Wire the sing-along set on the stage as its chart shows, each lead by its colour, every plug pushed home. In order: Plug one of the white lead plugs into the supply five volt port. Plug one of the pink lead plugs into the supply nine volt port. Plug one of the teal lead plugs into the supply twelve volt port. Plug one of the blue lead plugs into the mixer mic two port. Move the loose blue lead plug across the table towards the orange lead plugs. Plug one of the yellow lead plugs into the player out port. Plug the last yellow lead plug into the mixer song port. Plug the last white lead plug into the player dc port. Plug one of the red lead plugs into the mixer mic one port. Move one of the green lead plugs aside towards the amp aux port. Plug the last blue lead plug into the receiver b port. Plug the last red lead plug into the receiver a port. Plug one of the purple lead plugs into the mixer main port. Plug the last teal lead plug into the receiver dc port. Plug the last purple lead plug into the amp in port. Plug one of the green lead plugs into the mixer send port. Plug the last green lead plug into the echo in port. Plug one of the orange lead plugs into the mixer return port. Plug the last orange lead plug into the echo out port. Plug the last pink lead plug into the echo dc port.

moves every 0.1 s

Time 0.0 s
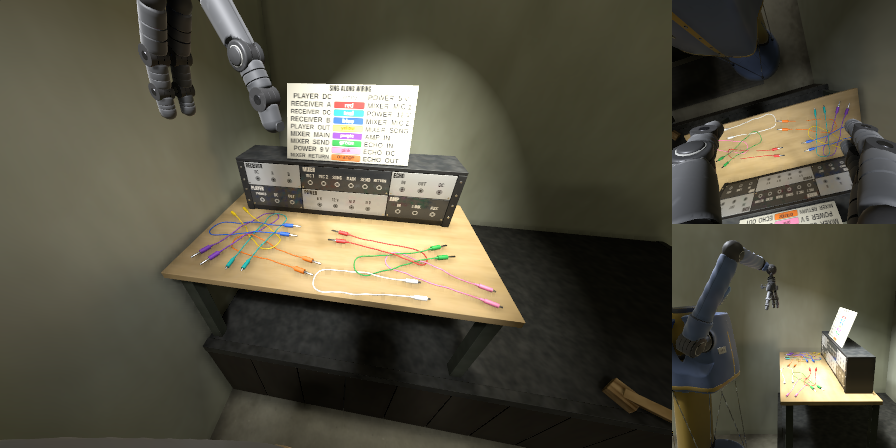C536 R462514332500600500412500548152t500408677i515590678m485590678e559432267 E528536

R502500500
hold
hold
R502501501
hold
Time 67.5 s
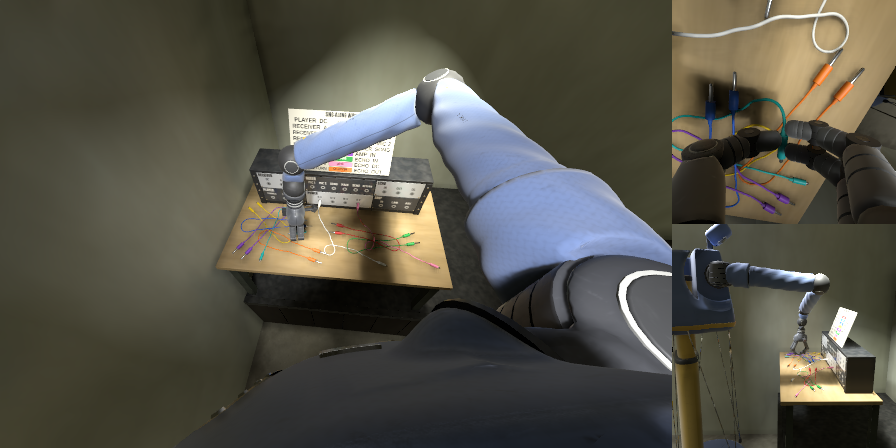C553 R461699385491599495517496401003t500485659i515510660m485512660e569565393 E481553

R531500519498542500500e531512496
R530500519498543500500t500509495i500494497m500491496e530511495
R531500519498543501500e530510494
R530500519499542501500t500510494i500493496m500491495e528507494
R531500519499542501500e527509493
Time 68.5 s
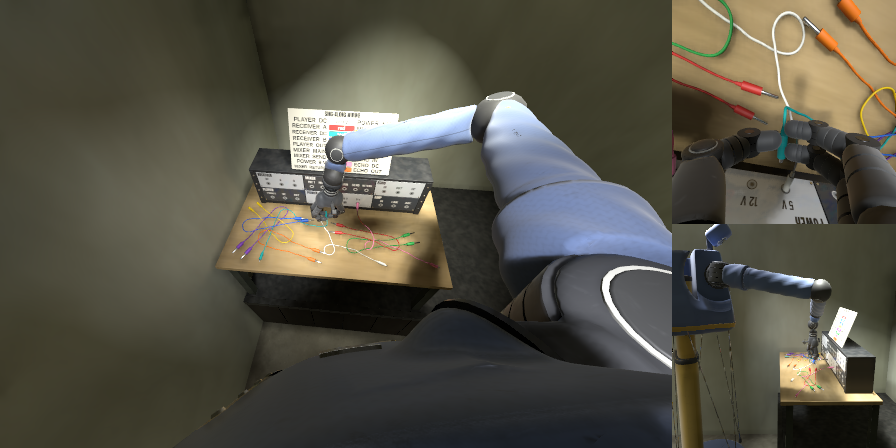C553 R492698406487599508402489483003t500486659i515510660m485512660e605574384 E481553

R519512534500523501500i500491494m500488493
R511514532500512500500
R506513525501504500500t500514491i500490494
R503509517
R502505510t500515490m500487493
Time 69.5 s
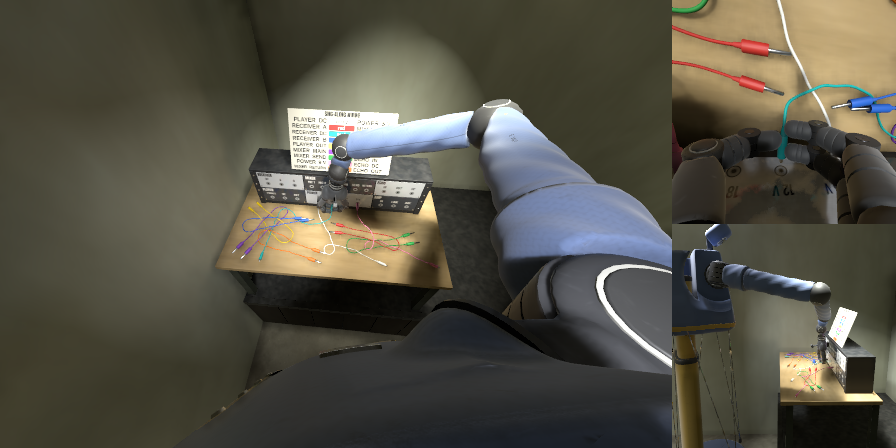C553 R498705422489599511401488505002t500486659i515510660m485512660e605577383 E481553

R501500500499500500500
R500500504497501500500
R499500507496501501500t500518487i500487491m500484490
R500500506497501501500
R502500506t500519486i500486491m500483490e490497504
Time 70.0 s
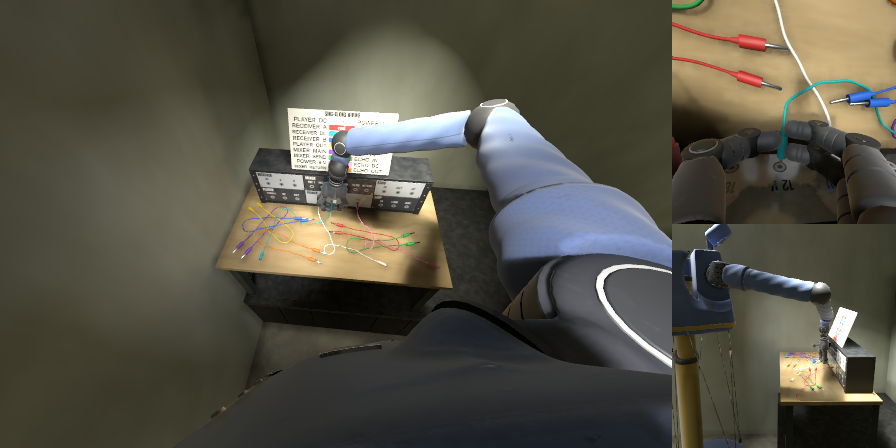C553 R497704425488599506401488506002t500486659i515510660m485512660e604578384 E481553

R502500505500500500500
R502500506
R502499507t500520485i500485490m500482489
R502499508
R501499509
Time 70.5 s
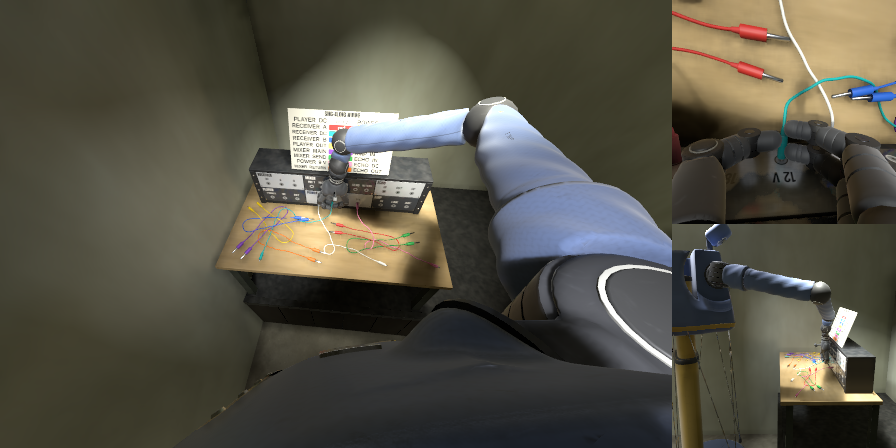C553 R498704428489599506401488506002t500486659i515509660m485512660e602577385 E481553

R501499510
R502499512
R502499510t500521485i500484490m500481489
R502499510
hold
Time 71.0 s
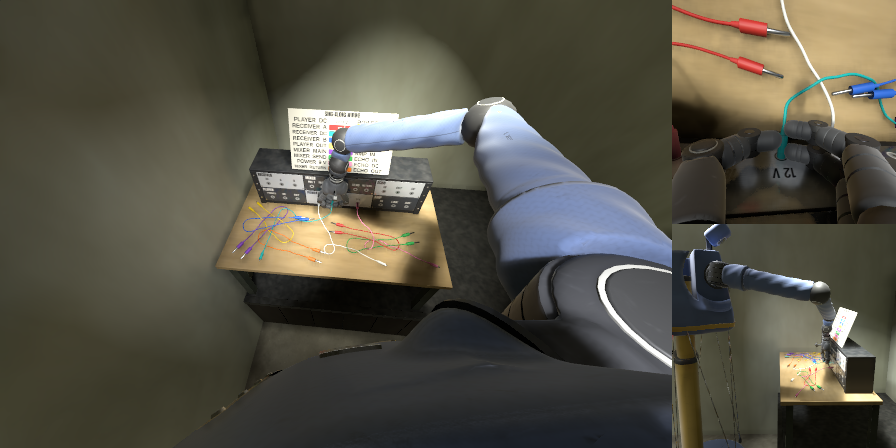C553 R498704430489599506401488506002t500486659i515509660m485511660e601577386 E481553

hold
R501500504500500500500t500520486i500485491m500483490
R501500499t500511492i500494495m500491494
Rt500498498i500506499m500503498
R501500499t500492500i500511501m500509500
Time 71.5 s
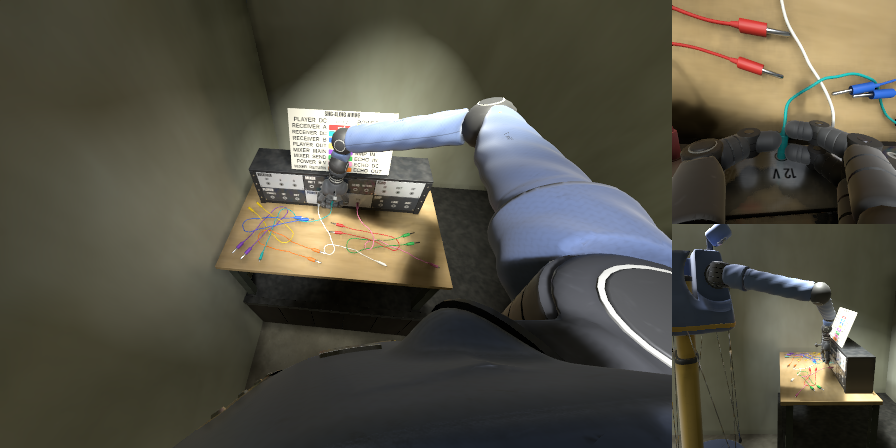C553 R498704429489599506401488507005t500485658i515512659m485513659e602577384 E481553

Rt500491500i500512501m500510500
R501499498t500493501i500508501
R502492495t500498500i500503500m500503500
R502484491499502500500
R501477479499507497500e494487504
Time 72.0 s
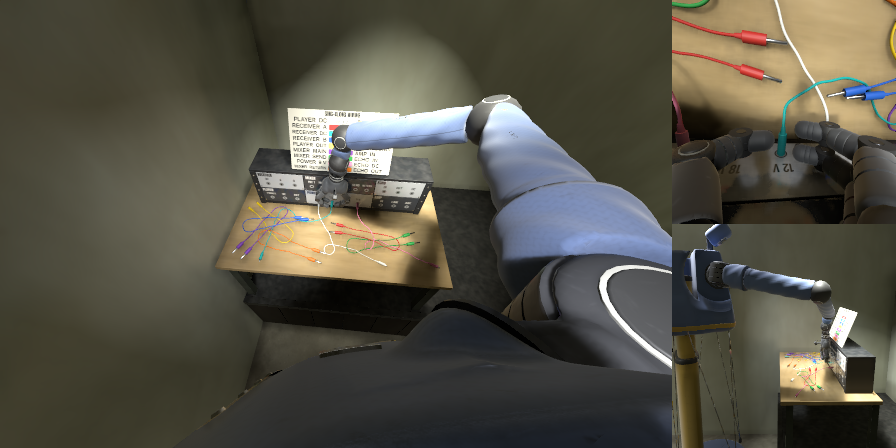C553 R498701427489599506401488507022t500477658i515521660m485521660e604575384 E481553

R497473467499513494500e486485507
R486474461498521493500e470490511
R476479464497529492500e455494514
R462486479496536495500e435480519
R451492496497540498500e428476518
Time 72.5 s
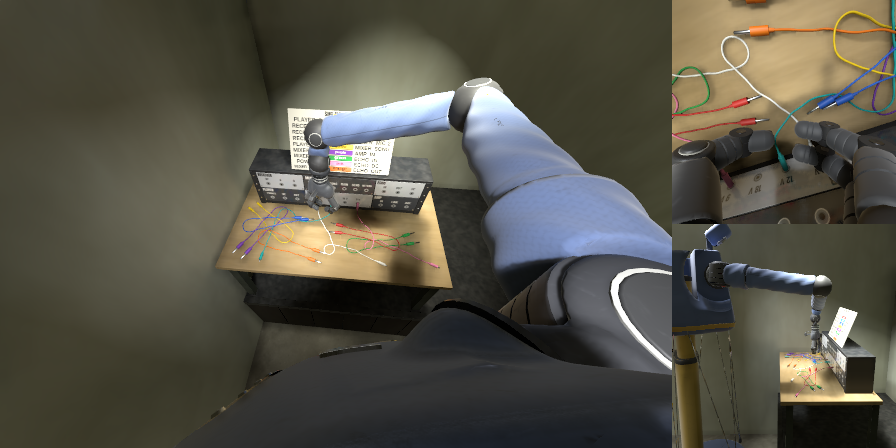C553 R488689411501600504413499548021t500477658i515521660m485521660e590568389 E481553

R446495506498541499500e426477514
R447497507498540500500e431489509
R452500508499539501500e442505504
R459507506500536501500e452518500
R475516503501529501500e466522498
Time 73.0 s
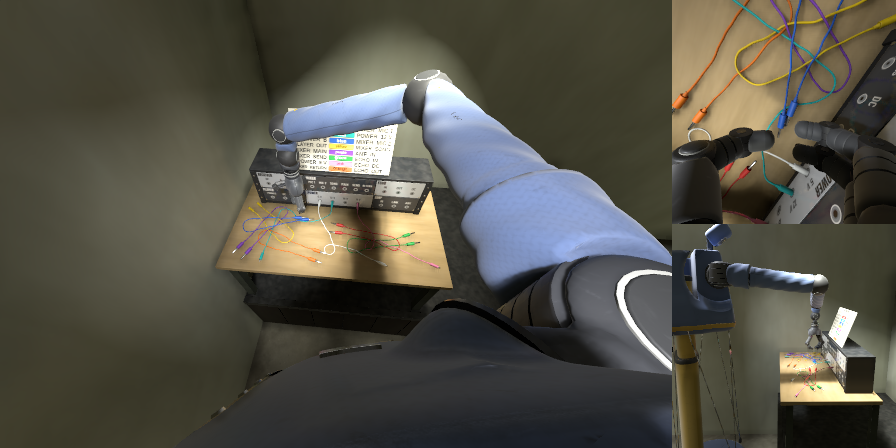C553 R461689415503600500471501596021t500477658i515521660m485521660e562565393 E481553

R489523501501521501500e476520498
R498520500500513501500e484516498
R501512500500506501500
R501505499501502501500
R502502499
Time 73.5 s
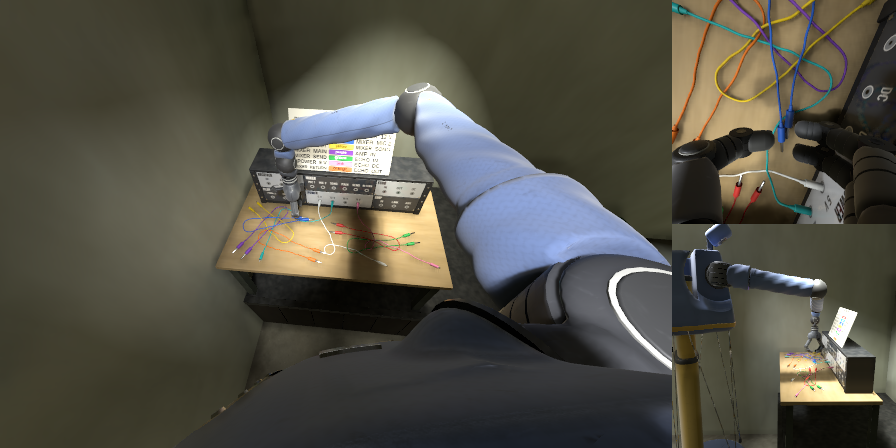C553 R459696415502600500488500599021t500477658i515521660m485521660e558572392 E481553

hold
hold
hold
hold
hold
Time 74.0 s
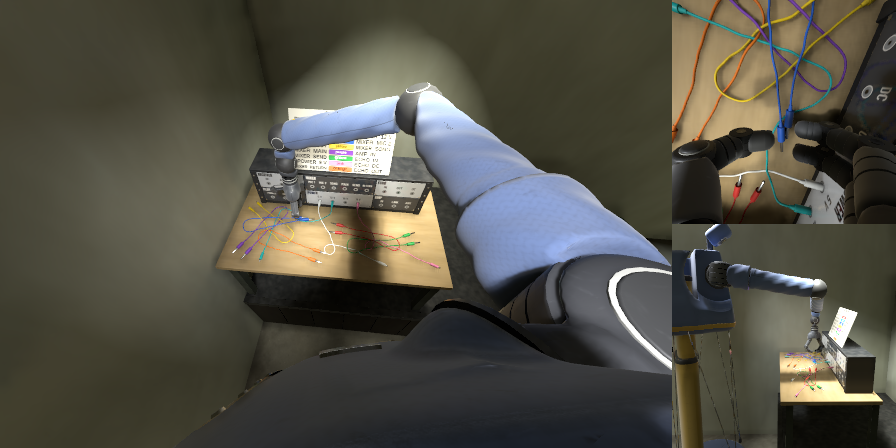C553 R459696416502600500488500599021t500477658i515521660m485521660e559572392 E481553

hold
hold
R500508501498500500500
R498518502497500499500
R496531503496500499500
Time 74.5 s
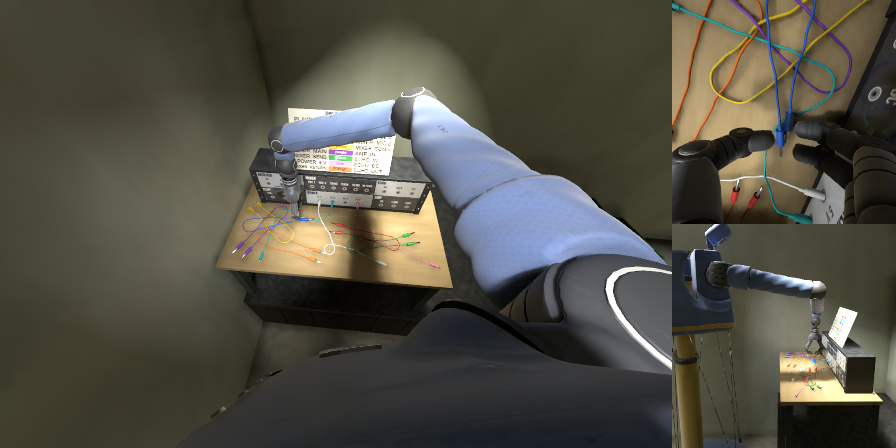C553 R458700416502600498488502599021t500477658i515521660m485521660e556574392 E481553

R494539503495499499500
R497537502
R499528500499500500500e478516495
R502516500
R502508499
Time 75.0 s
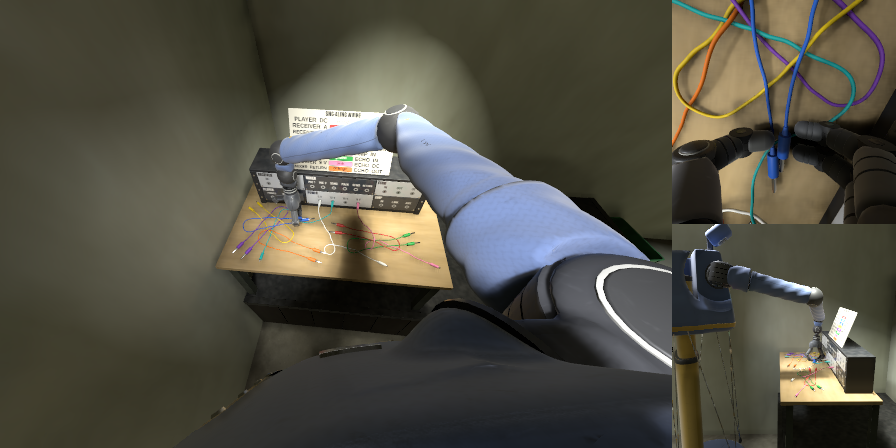C553 R457716417504600492488508599021t500478658i515521660m485521660e548584390 E481553

R502504499
Rt500500501
hold
hold
Rt500501501i500499501m500499500
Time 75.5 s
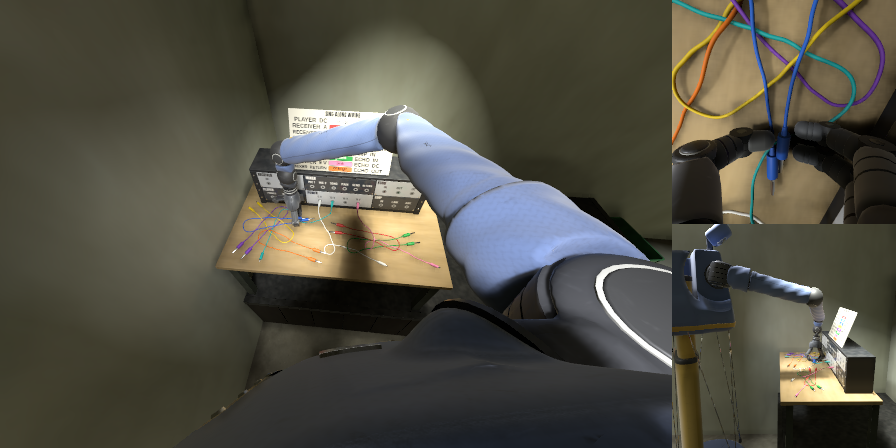C553 R456716417503600493488507599021t500478658i515521659m485521660e548584390 E481553

Rt500504501i500496501m500495501
Rm500495500
Rt500499500i500495500m500495500
Ri500495500m500495500
Ri500495500m500495500
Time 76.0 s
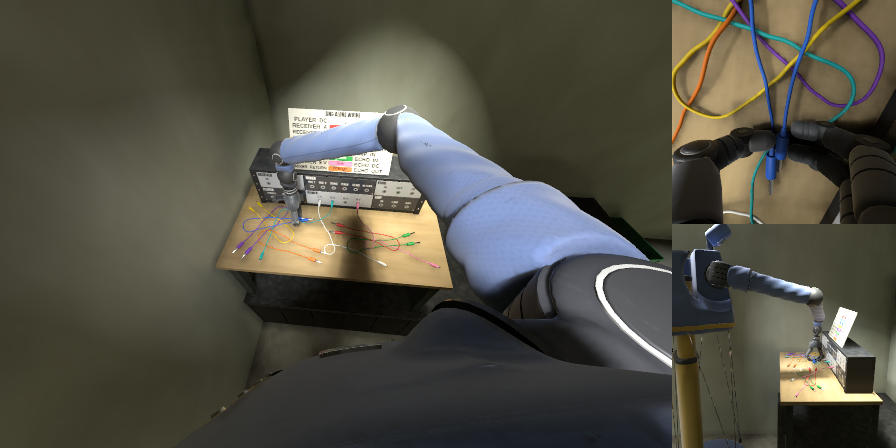C553 R456716417503600493488507599015t500478658i515516660m485515660e548584390 E481553

Ri500495500m500495500
Ri500495500m500500499
Ri500495500m500501500
Ri500495500
Ri500495500
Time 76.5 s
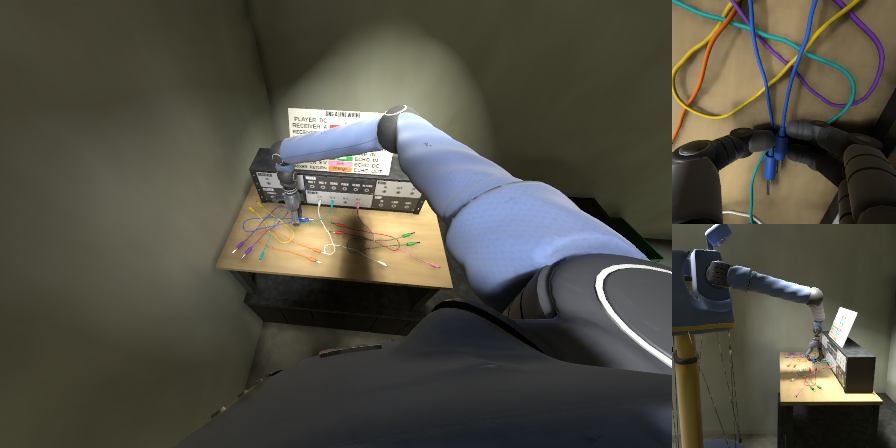C553 R456716417503600493488507599012t500478658i515511660m485514660e548584390 E481553

Ri500495500
Rt500506499i500496498m500495498
Rt500514494i500490494m500489494
Rt500521489i500485490m500483491
Rt500521488i500484489m500483490
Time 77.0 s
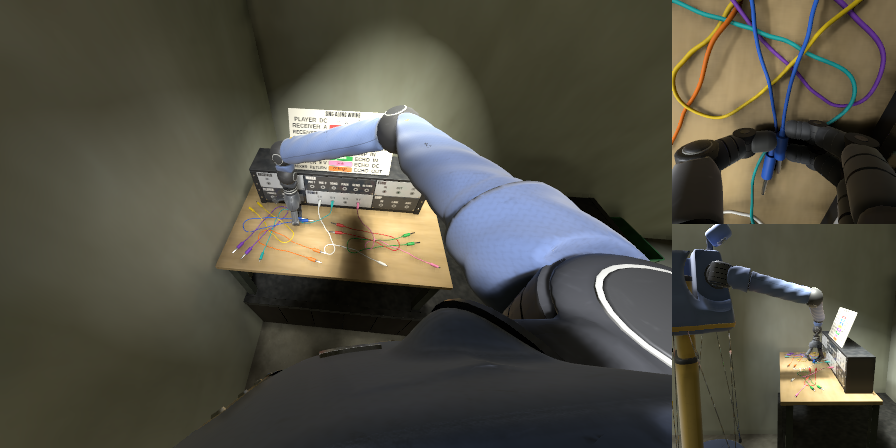C553 R456716417503600493488507599006t500482657i515509660m485512659e548584390 E481553

hold
Ri500483490
hold
hold
R502498499
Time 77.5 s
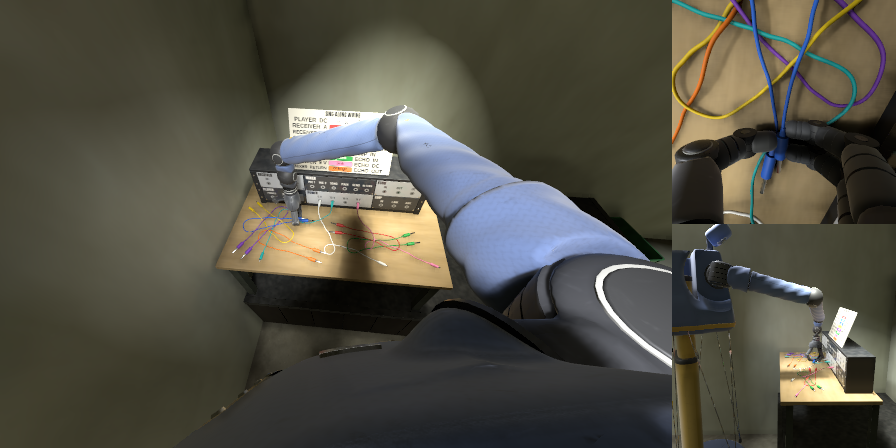C553 R456716417503600493488507599006t500482657i515509659m485512659e548584390 E481553

R502494499
R502487499
R501481499
R501479499
R501481500
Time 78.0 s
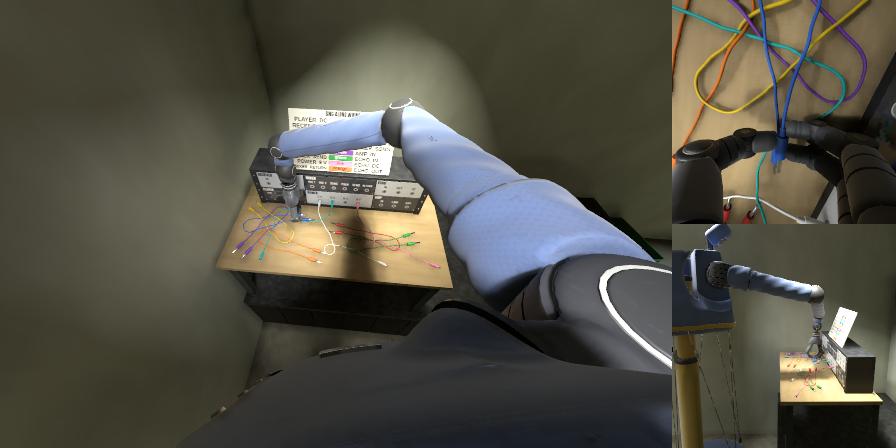C553 R456709417503600493488507599006t500482657i515509660m485512659e551580391 E481553

R502485500
R501489500e489491501
R501495499e489495500
hold
hold
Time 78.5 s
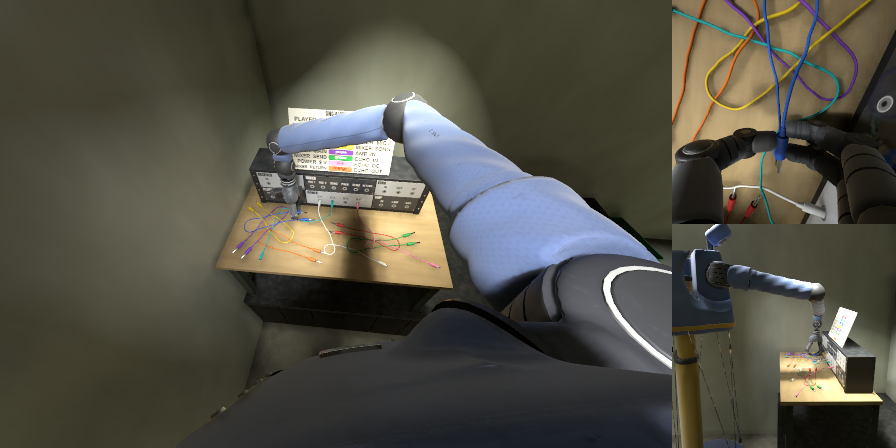C553 R456704417503600493488507599006t500482657i515509660m485512659e551577391 E481553

hold
hold
R501496494
R501491487500499500500
R503484479500495500500
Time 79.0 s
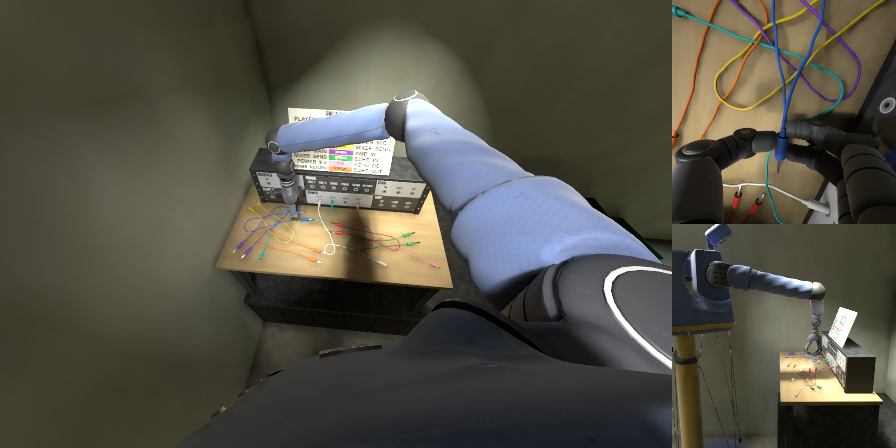C553 R456701413504600493487507599006t500482657i515509660m485512659e552576392 E481553

R508479474501489499500
R517477479502477498500e502478503
R525478488502467498500e503471504
R529479496502462498500
R530480498503461498500
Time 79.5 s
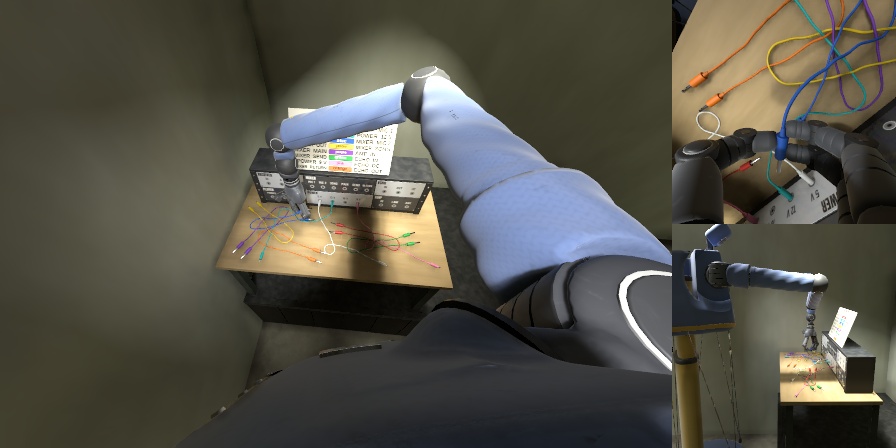C553 R467689407508600501440504580006t500482657i515509660m485512659e561564393 E481553

R530480498504461498500
R530480497504461499500e517473501
R531481498503462499500
R531482502503463500500
R526490513503470501500
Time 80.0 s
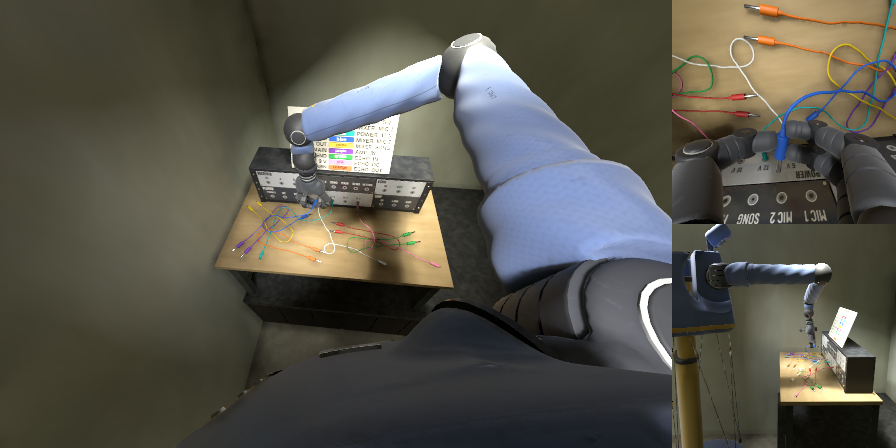C553 R482678407504599513403501523006t500482657i515509660m485512659e578549393 E481553

R520501523502478501500e514491498
R513507527501488500500e501498500
R506508524e494502501
R503509515
R502504509500500500500
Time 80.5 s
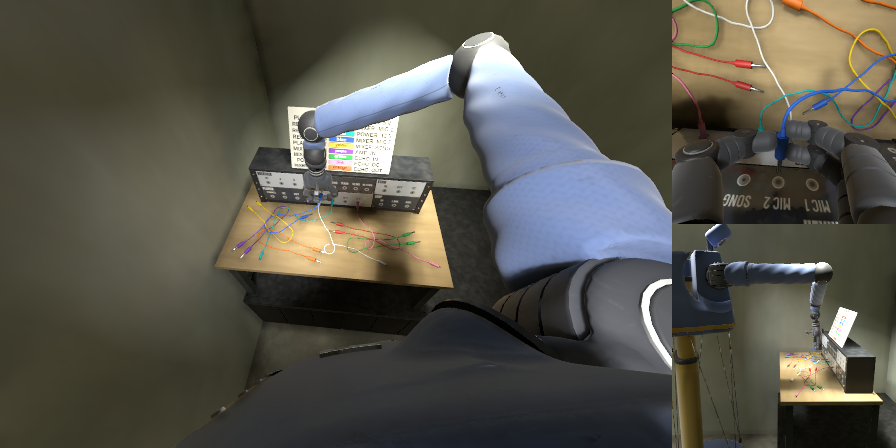C553 R486681418502599514400501508006t500482657i515509660m485512659e583548392 E481553

R502501504
hold
hold
hold
hold
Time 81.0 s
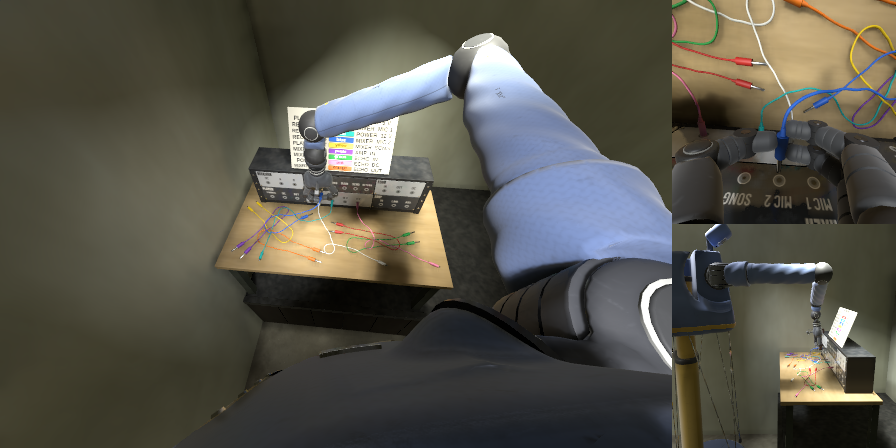C553 R486682419502599514400501508006t500482657i515509660m485512659e583549392 E481553

hold
R501501499
R500501499
hold
R501500499
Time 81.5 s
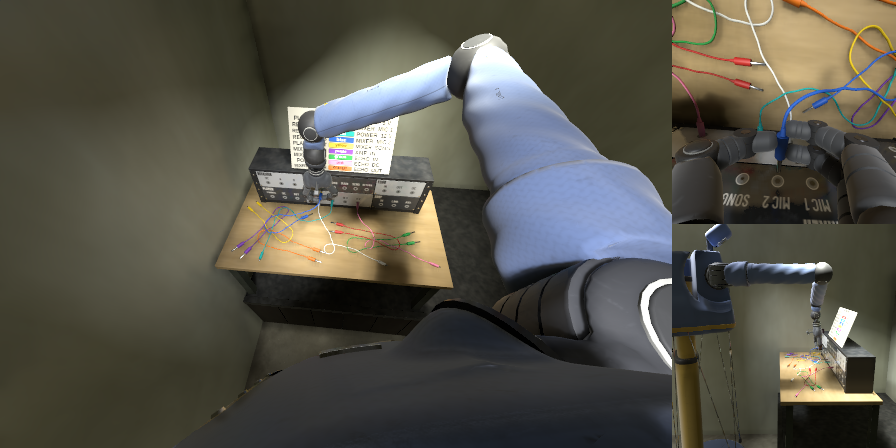C553 R486682419502599514400501508006t500482657i515509660m485512659e583549392 E481553

hold
hold
R502499502501499501500
R503499504
R503499505501499500500
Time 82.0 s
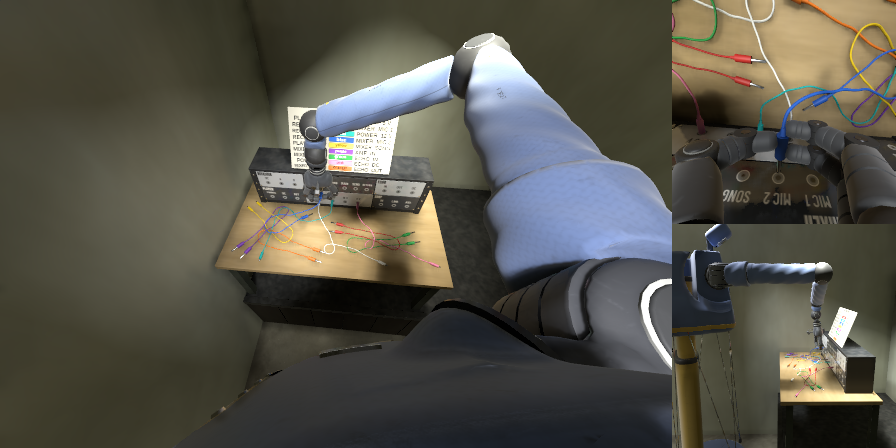C553 R486681420501599515400500507006t500482657i515509660m485512659e584549392 E481553

R502500506
R501500506
R502500506
R502500507
R502500508
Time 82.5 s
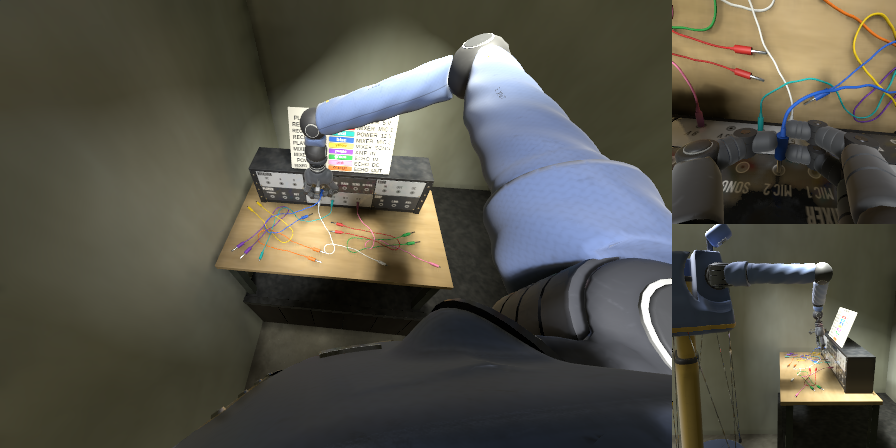C553 R486681424501599516400500506006t500482657i515509660m485512659e584549392 E481553

R502501509
R503500511
R503500511
R503500511
hold
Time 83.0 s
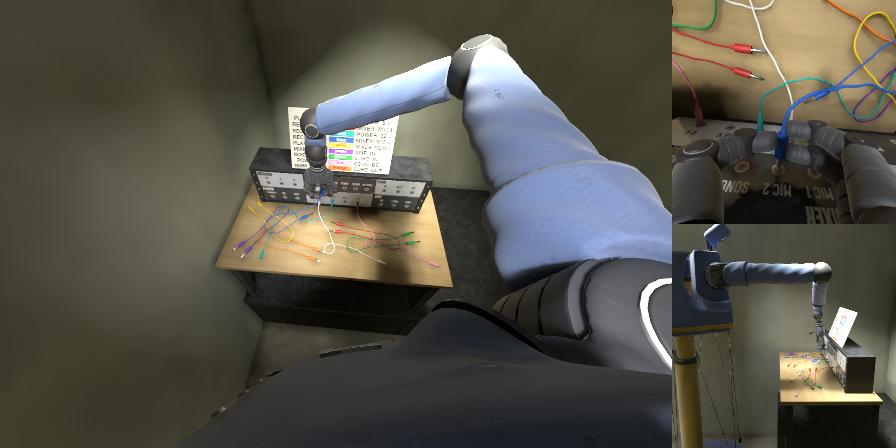C553 R486681425501599516400500506006t500482657i515509660m485512659e583549393 E481553

hold
R502500504
R501500497
R502501495
R502502495
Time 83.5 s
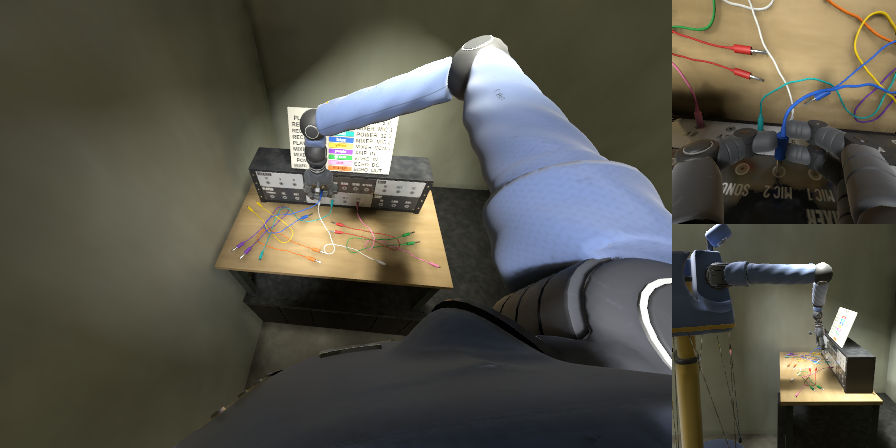C553 R486682423501599516400500506006t500482657i515509660m485512659e583549391 E481553

hold
hold
R502500501
R502501505
R502501507e488498502
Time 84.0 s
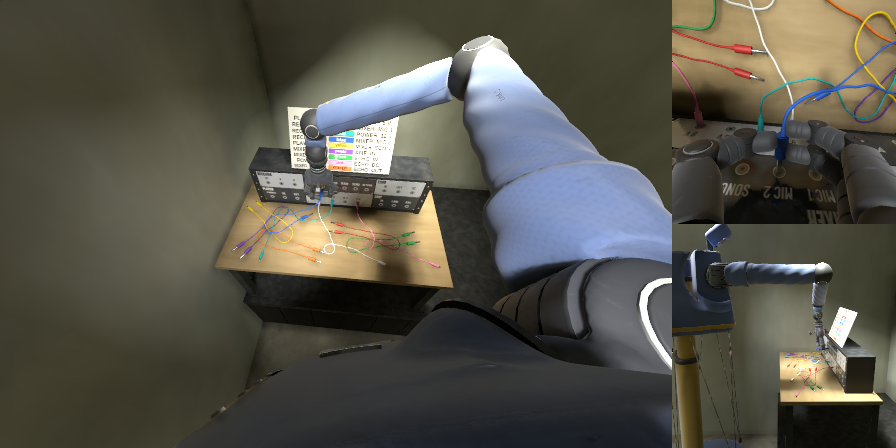C553 R486682424501599516400500506006t500482657i515509660m485512659e584550392 E481553

R502500507
R502499508
R503500508
R502500505
R502500503
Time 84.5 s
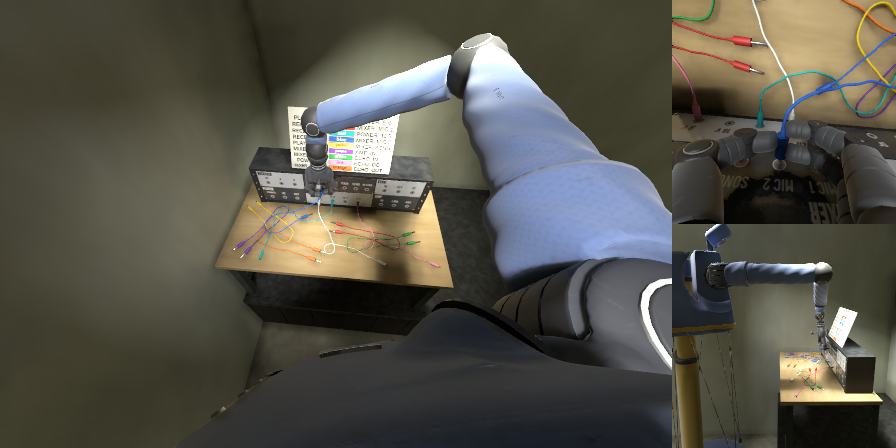C553 R487682427501599516400500506006t500482657i515509660m485512660e583549392 E481553

hold
hold
R502500505
R503500509
R503500511
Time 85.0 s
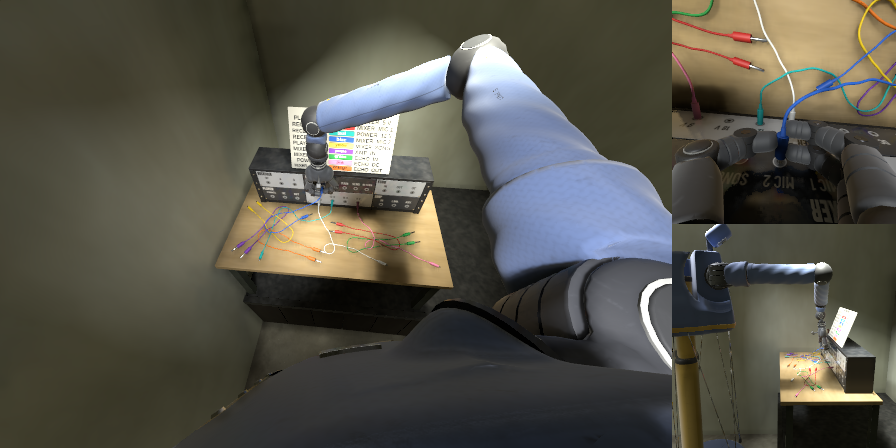C553 R487682429501599516400500506006t500482657i515509660m485512660e583549392 E481553

R503499513
R503499512
R502499511
R502499508
hold
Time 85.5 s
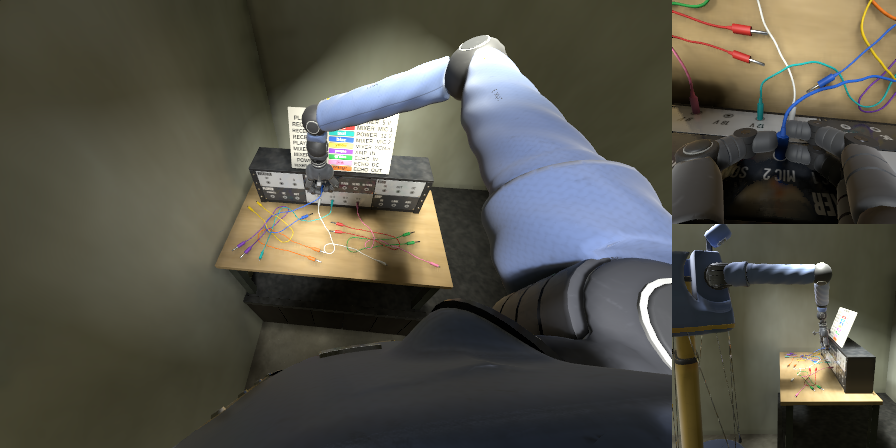C553 R487682432501599516400500506006t500482657i515509660m485512660e582550393 E481553

hold
R502499503500500500500
R501500499t500515492i500489492m500488493
R501500499t500502498i500504498m500502498
Rt500490503i500515500m500514500
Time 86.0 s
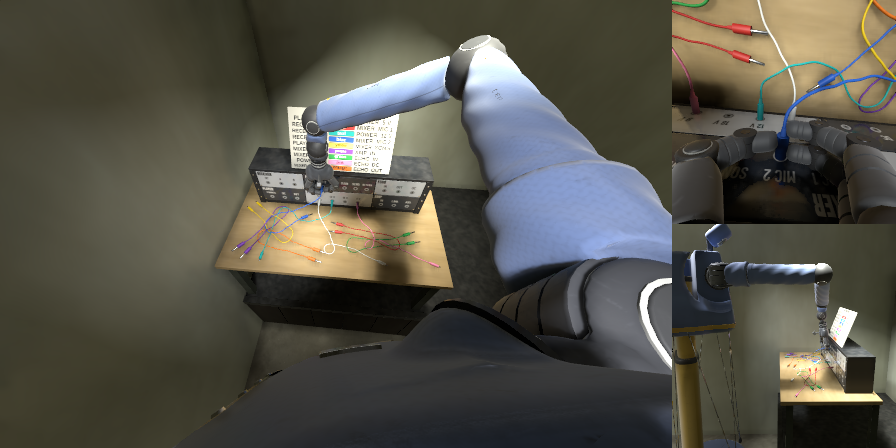C553 R487682431501599516400501506009t500482657i515512659m485514659e582550392 E481553

Rt500487504i500517501m500516501
R501498498t500486504i500516501m500516501
R501491494t500494500i500508500m500511500
R501484488500501500500t500499499i500503500m500505500e496488500
R499478474500506501500t500502498m500499500e495486501
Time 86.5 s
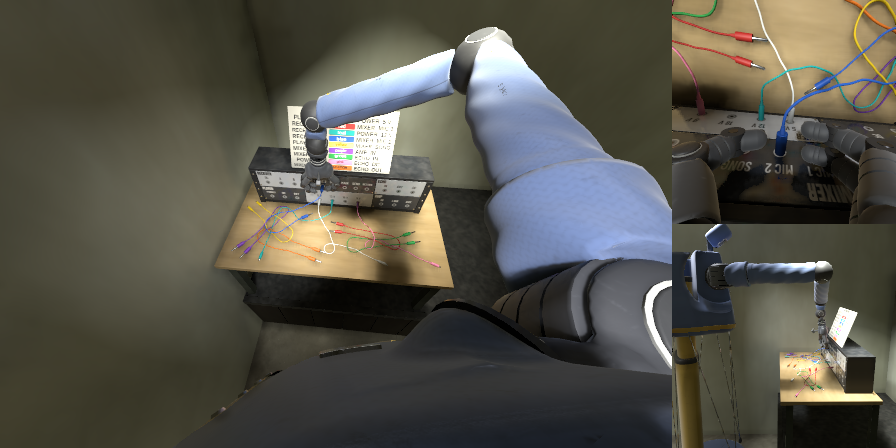C553 R487676428501599516400500507039t500469659i515529660m485532660e584546391 E481553

R497478462500514500500m500497500e492488501
R490483460499524500500e480495503
R483497464497533501500e465504506
R473507481496541502500e449501507
R466516499495545502500e444509506
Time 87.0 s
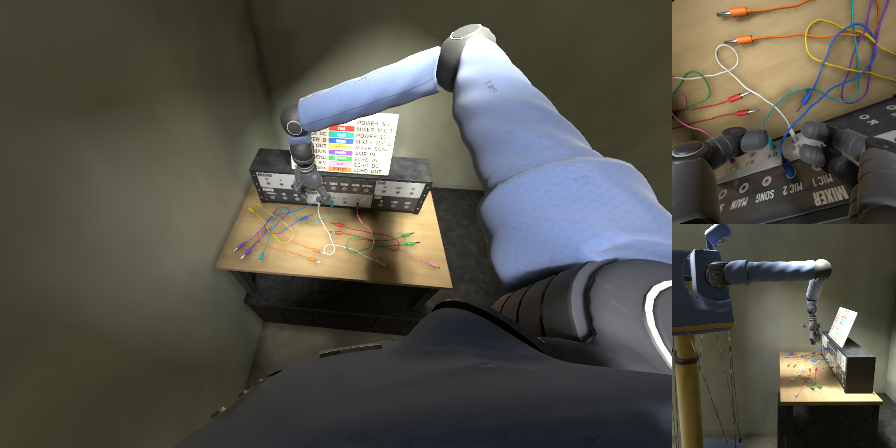C553 R479674413506599512415499552036t500470658i515529660m485529660e575545393 E481553

R465527506495545503500e451527505
R469531508497541504500e461537502
R480537507499527503500e469533500
R493547502499512502500e476535499
R500544501e484530498
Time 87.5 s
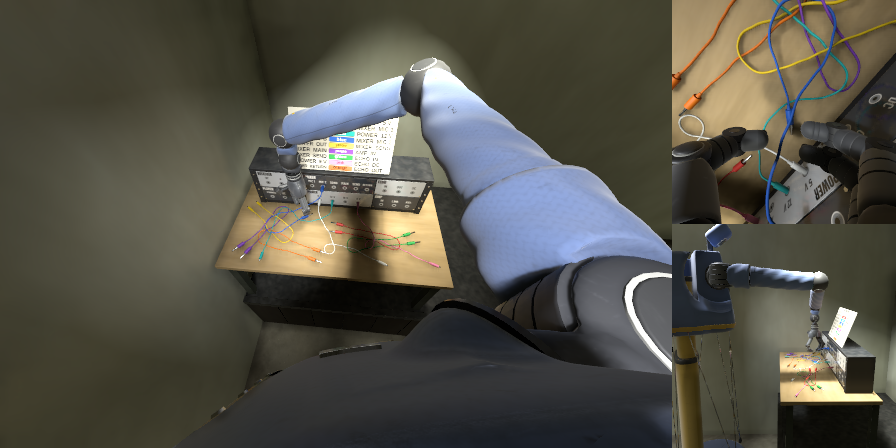C553 R466693416506600502458501591036t500470658i515529660m485529660e560560394 E481553

R502535502501500501500
R502523502
R502514501e493517498
R501506501
hold
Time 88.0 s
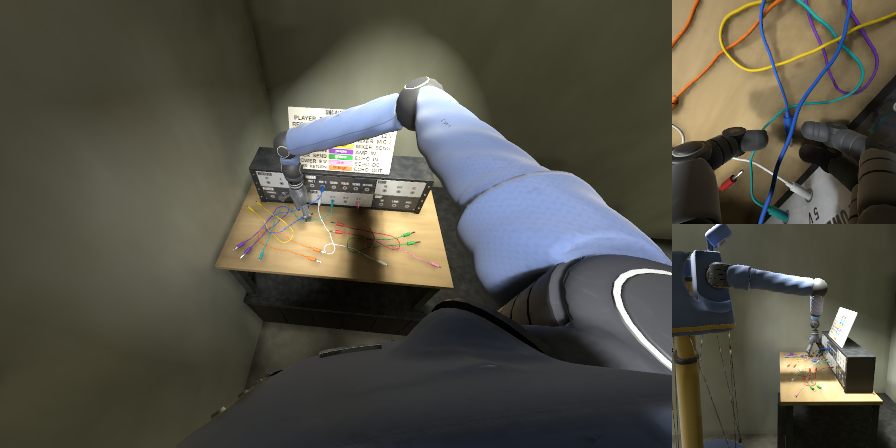C553 R466702417506600503458500591036t500470658i515529660m485529660e558569393 E481553

hold
hold
R500508501501498501500t500503500i500496500m500496500
R499516502501496502500t500504500i500495500
R500520501500496503500i500495500m500496500
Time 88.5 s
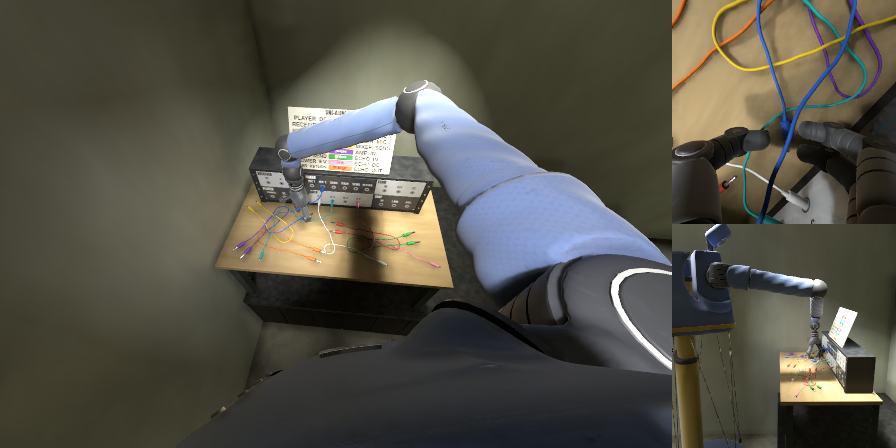C553 R465705417505600504455499589031t500473658i515526660m485527660e558571393 E481553

R500520501500497502500t500503500i500495500m500496500
R501520501m500496500
R500518500501499501500t500503500
R501514499t500500499i500498499m500499500
R501508499t500507497i500493497m500494498
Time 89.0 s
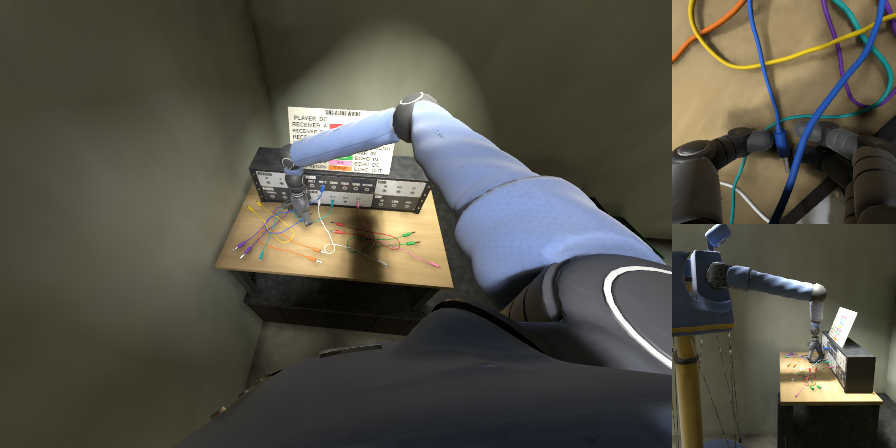C553 R465715418502600504452498588022t500476657i515520660m485522659e558577392 E481553

R501503500t500501500i500498499m500499500
R501503500t500506498i500495498m500495498
Rt500499503i500504502m500502502
Rt500498504
hold
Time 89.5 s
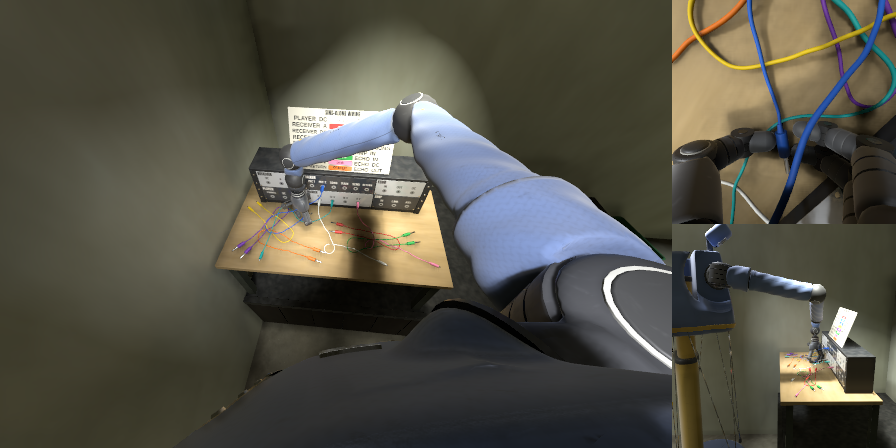C553 R464715418502600504452498588018t500479657i515520660m485520660e558577392 E481553

Rt500497504m500501500
Rt500496504
Rt500503503i500495500m500495500
Rt500504501
R500504498t500500501i500495500m500495500
